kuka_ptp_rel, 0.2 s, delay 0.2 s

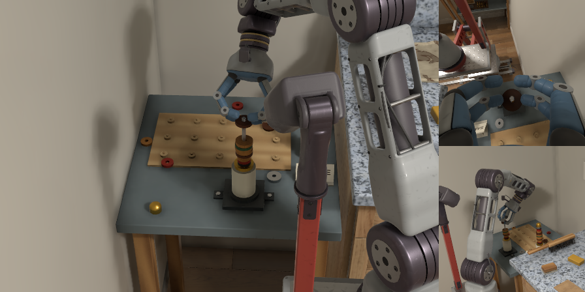R joints -32 22 99 28 95 -55, 597 312 216, -69 12 -71, 17 98 0, 16, tips 19 -21 129, 18 11 128, -18 22 130, -18 -22 130. Torso joints 299. Camera -563 249 1118, 77 7 -64, 8 -100 -2

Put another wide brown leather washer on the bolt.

PTP_REL {A1 0.00, A2 0.82, A3 0.90, A4 -0.01, A5 -1.52, A6 -0.80}
GRIP(15.5)
